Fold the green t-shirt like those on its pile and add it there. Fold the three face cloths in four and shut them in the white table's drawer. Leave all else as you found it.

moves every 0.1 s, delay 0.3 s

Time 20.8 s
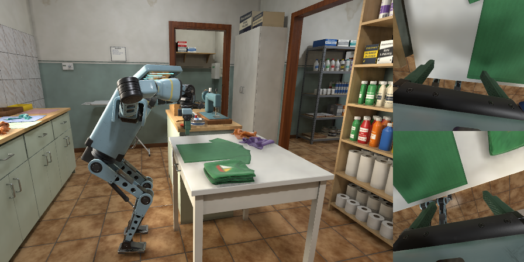C515 R490579543501600500512500401110e430521493 L488597631499600500513500401110e473551706

hold
B500499500
B501496501
B503491502
B504487503
B505483503
B506479504
B507476505
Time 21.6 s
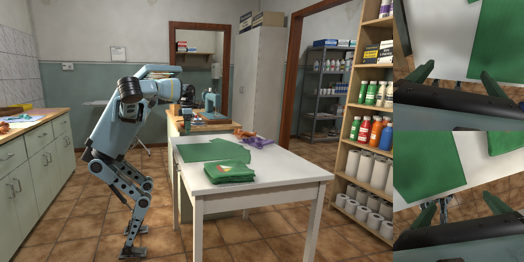C515 R491579541501600500513499401110e432521490 L489597629499600500513500401110e474551703

B508473506
B509470506
B510468506
B511466507
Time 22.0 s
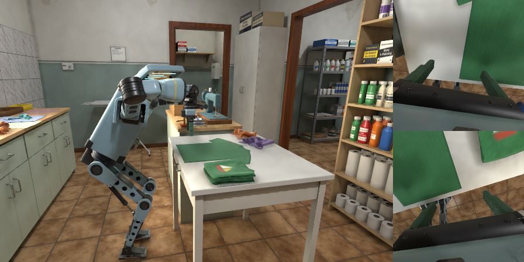C515 R496579533501600500514500401110e438521481 L493597621499600500514500401110e477551695

B511465508
B511464508
B511463507
B511463507
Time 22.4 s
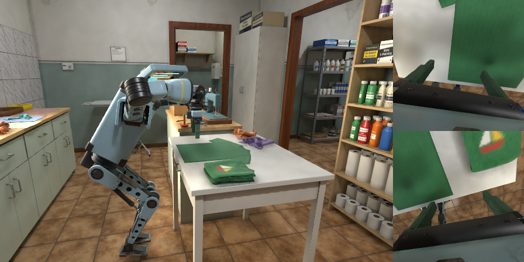C515 R504579521501600500516500401110e448521468 L499597609499600500516500401110e482551682

B511463508
B511464508
B510466507
B510468506
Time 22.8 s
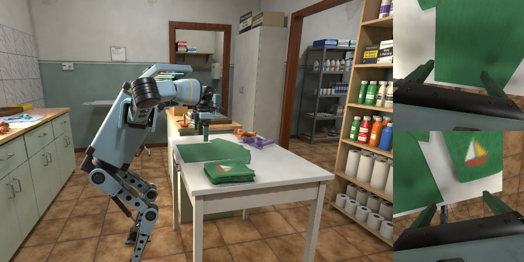C515 R514579509501600500518500402110e459521454 L507597596499600500519500402110e488551669

B509470506
B508473506
B507476505
B506479504
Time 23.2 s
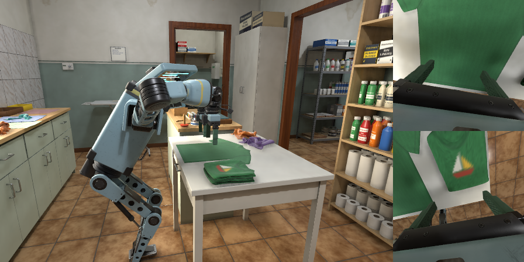C515 R523579497501600500521500402110e468521442 L514597585499600500521500402110e493551657

B505483503
B504487503
B503491502
B502495501
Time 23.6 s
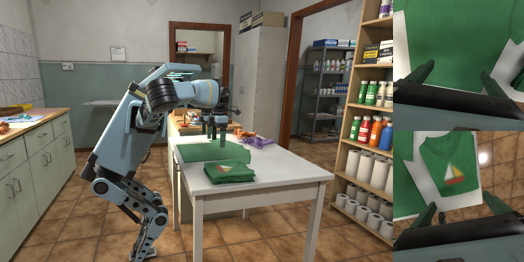C515 R529580490501600500522500402110e475521434 L519597577499600500522500403110e496551650

hold
hold
hold
hold
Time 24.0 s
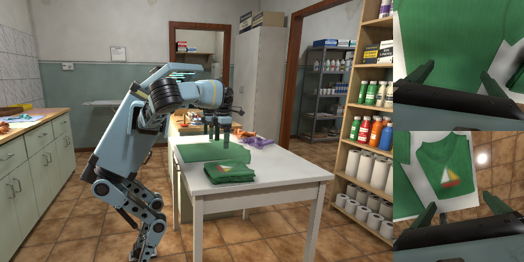C515 R531580487501600500523500403110e477521432 L520597574499600500523500403110e498551648

hold
Le499494501
Le498481501
Le495471500
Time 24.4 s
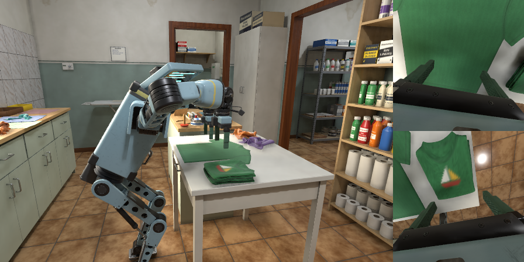C515 R531579487501600500523500403110e477521432 L520597575499600500523500403110e498551648

Le494468498
Le493469497
L500499499e492468495
Le491469494
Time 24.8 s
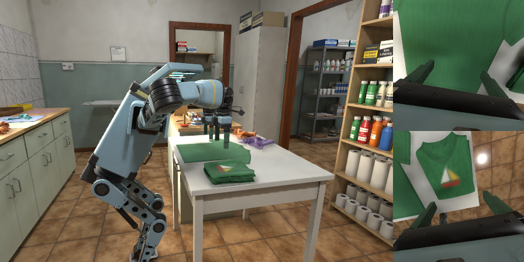C515 R531580487501600500523500403110e477521432 L520597575499600500523501403110e496540648

Le491471492
hold
Le497493498
hold
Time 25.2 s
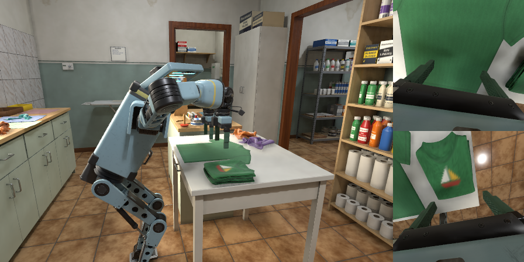C515 R531579487501600500523500403110e477521432 L520597575499600500523500403110e492527645

hold
hold
L503500509500500500460
L507501518500500500460
